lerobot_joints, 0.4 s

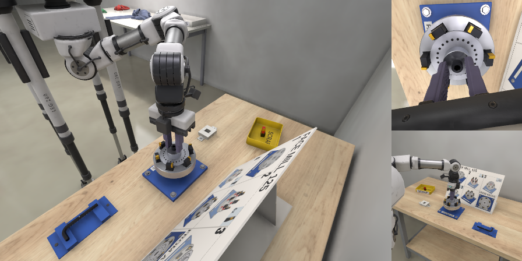R joints -52 113 91 99 68 86 -150, 747 5 942, 0 0 -100, 97 25 0, 25. Torso joints 559. Base. Camera 1058 -245 1329, -52 57 -64, 72 69 2
{"j1.pos": -51.9, "j2.pos": 113.0, "j3.pos": 91.0, "j4.pos": 98.8, "j5.pos": 67.6, "j6.pos": 85.8, "j7.pos": -150.2, "grip.pos": 23, "t1.pos": 558.9, "forward.pos": 0.0, "left.pos": 0.0, "turn_left.pos": 0.0}

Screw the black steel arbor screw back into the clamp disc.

{"j1.pos": -52.0, "j2.pos": 112.9, "j3.pos": 90.9, "j4.pos": 98.8, "j5.pos": 67.6, "j6.pos": 85.7, "j7.pos": -150.0, "grip.pos": 0, "t1.pos": 558.9, "forward.pos": -0.1, "left.pos": 0.0, "turn_left.pos": 0.0}
